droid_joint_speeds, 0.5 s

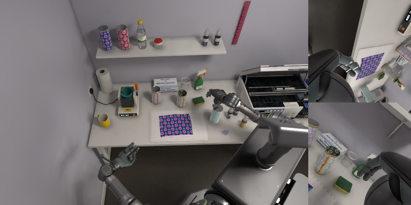R joints -1 39 138 6 -97 47, 486 -460 272, 17 -11 -98, 85 -48 20, 90, tips 18 1 148, 28 110 149, 8 110 149, -12 48 79, -25 46 71. L joints 26 19 72 86 -89 92, 649 154 236, -2 -97 24, -10 24 97, 101, tips 18 4 148, 28 -115 149, 7 -115 149, -12 -48 79, -25 -47 71. Torso joints 858. Camera 114 465 1446, 45 -43 -79, -72 -70 -3

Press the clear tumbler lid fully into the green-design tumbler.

done
